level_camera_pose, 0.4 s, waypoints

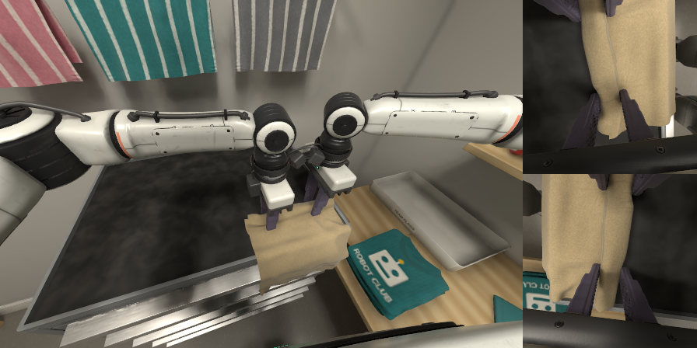R 139 397 277, 0 100 0, -28 0 96, 33. L 18 399 236, 1 100 0, 29 0 -96, 33. Base. Head -8 45. Camera 1374, 0 71 71, 100 0 0
R535599319500600500472500596033 L505600309501600500529500404033 B500500500 E500500

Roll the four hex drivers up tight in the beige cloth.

R535599319500600500472500596026 L505600309500600500529500404025 E500499
